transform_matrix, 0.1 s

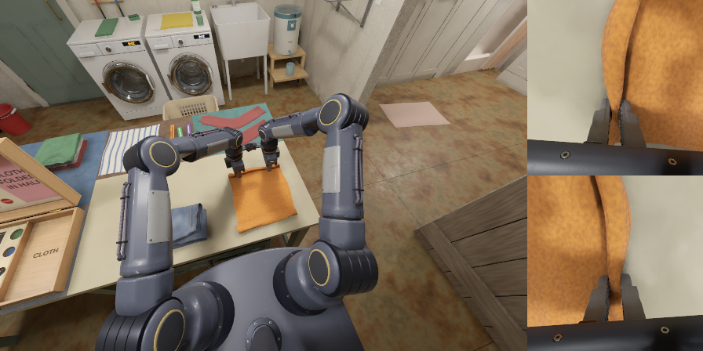R 551 -193 835, -4 1 -100, 100 -7 -4, 13. L 554 -49 835, -5 -1 -100, -100 -7 5, 10. Base. Head -16 56. Camera 42 -21 1556, 54 -16 -83, -28 -96 0
right matrix: 0.068 0.997 -0.040 0.551 0.998 -0.068 0.007 -0.193 0.005 -0.040 -0.999 0.835; gripper: 0.013
left matrix: 0.073 -0.996 -0.045 0.554 -0.997 -0.073 -0.008 -0.049 0.004 0.046 -0.999 0.835; gripper: 0.010
base: 0.000 0.000 0.000
head: -0.282 0.971

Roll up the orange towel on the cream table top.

right matrix: 0.068 0.997 -0.044 0.548 0.998 -0.068 0.006 -0.193 0.003 -0.044 -0.999 0.832; gripper: 0.011
left matrix: 0.073 -0.996 -0.049 0.552 -0.997 -0.072 -0.005 -0.048 0.001 0.049 -0.999 0.831; gripper: 0.009
